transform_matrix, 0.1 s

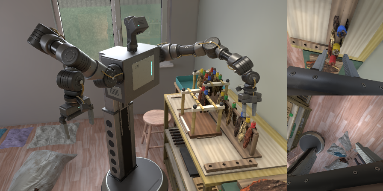R 270 -599 404, 0 0 -100, 0 -100 0, 110. L 729 173 236, 18 -18 -97, 71 71 0, 44. Camera 940 -1033 931, -55 70 -46, 79 61 -3
right matrix: 1.000 -0.001 0.000 0.270 -0.001 -1.000 0.000 -0.599 0.000 0.000 -1.000 0.404; gripper: 0.110
left matrix: -0.685 0.705 0.183 0.729 0.682 0.709 -0.181 0.173 -0.257 0.001 -0.966 0.236; gripper: 0.044

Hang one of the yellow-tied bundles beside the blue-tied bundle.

left matrix: -0.681 0.707 0.190 0.729 0.683 0.707 -0.184 0.173 -0.265 0.005 -0.964 0.212
